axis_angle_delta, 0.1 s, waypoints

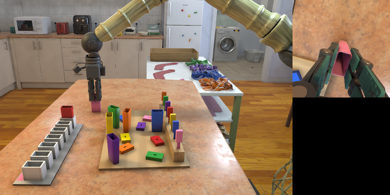R 831 -569 79, 0 0 -100, -26 -96 0, 23. Base. Camera 1000 503 454, -34 -88 -34, -94 35 1

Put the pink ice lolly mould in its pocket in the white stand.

position: 1.3 0.6 2.9; rotation: 0.66 -0.69 0.28 0.5; gripper: 2.0
base: 0.0 0.0 0.0
